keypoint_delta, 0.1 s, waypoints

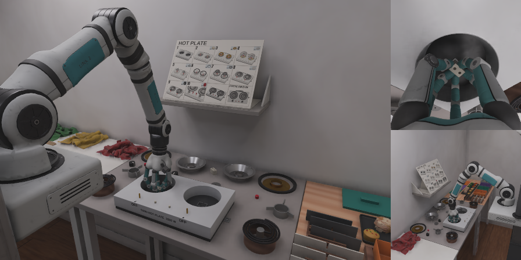R -152 575 928, -5 99 -10, -83 1 55, 22, tips 0 -21 145, 18 -5 146, 13 18 145, -10 11 144, -11 -2 144. Base. Camera 609, 0 33 94, 100 1 0

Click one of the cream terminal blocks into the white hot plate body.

R500500501488500507512500490t500520489i469509478m483476482r516480482l526506479 B501500500
